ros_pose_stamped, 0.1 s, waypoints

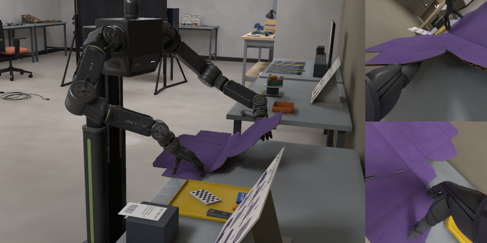R 458 -215 833, 0 11 -99, 88 48 5, 81, tips 13 -12 103, 18 90 104, 4 89 105, -11 90 102, -24 88 86. L 575 210 851, 14 -27 -95, -42 85 -30, 25, tips 47 -87 63, 23 -120 81, 4 -129 86, -15 -122 82, -33 -101 74. Base. Camera 1200 -1564 1458, -48 84 -27, 87 50 2
right_pose: {position: {x: 0.4578, y: -0.2149, z: 0.8328}, orientation: {x: -0.510, y: -0.858, z: -0.048, w: 0.029}}
right_gripper: {position: 0.0806}
right_thumb: {thumb_x: 0.0129, thumb_y: -0.0119, thumb_z: 0.1028}
right_index: {index_x: 0.0180, index_y: 0.0897, index_z: 0.1040}
right_middle: {middle_x: 0.0038, middle_y: 0.0894, middle_z: 0.1052}
right_ring: {ring_x: -0.0105, ring_y: 0.0901, ring_z: 0.1021}
right_little: {little_x: -0.0237, little_y: 0.0880, little_z: 0.0857}
left_pose: {position: {x: 0.5747, y: 0.2102, z: 0.8512}, orientation: {x: -0.227, y: 0.962, z: -0.149, w: 0.039}}
left_gripper: {position: 0.0251}
left_thumb: {thumb_x: 0.0466, thumb_y: -0.0870, thumb_z: 0.0626}
left_index: {index_x: 0.0227, index_y: -0.1203, index_z: 0.0808}
left_middle: {middle_x: 0.0039, middle_y: -0.1289, middle_z: 0.0857}
left_ring: {ring_x: -0.0148, ring_y: -0.1219, ring_z: 0.0816}
left_little: {little_x: -0.0331, little_y: -0.1011, little_z: 0.0743}
base: {forward: 0.0000, left: 0.0000, turn_left: 0.000}

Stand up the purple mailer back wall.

right_pose: {position: {x: 0.4569, y: -0.2160, z: 0.8222}, orientation: {x: -0.513, y: -0.857, z: -0.039, w: 0.031}}
right_gripper: {position: 0.0746}
right_thumb: {thumb_x: 0.0100, thumb_y: -0.0041, thumb_z: 0.1047}
right_index: {index_x: 0.0183, index_y: 0.0895, index_z: 0.1038}
right_middle: {middle_x: 0.0005, middle_y: 0.0910, middle_z: 0.1060}
right_ring: {ring_x: -0.0106, ring_y: 0.0899, ring_z: 0.1022}
right_little: {little_x: -0.0237, little_y: 0.0878, little_z: 0.0858}
left_pose: {position: {x: 0.5147, y: 0.1815, z: 0.8964}, orientation: {x: -0.234, y: 0.959, z: -0.153, w: 0.040}}
left_gripper: {position: 0.0250}
left_thumb: {thumb_x: 0.0472, thumb_y: -0.0872, thumb_z: 0.0627}
left_index: {index_x: 0.0220, index_y: -0.1204, index_z: 0.0811}
left_middle: {middle_x: 0.0033, middle_y: -0.1283, middle_z: 0.0859}
left_ring: {ring_x: -0.0147, ring_y: -0.1214, ring_z: 0.0821}
left_little: {little_x: -0.0335, little_y: -0.1021, little_z: 0.0722}
base: {forward: -0.0004, left: 0.0002, turn_left: 0.000}
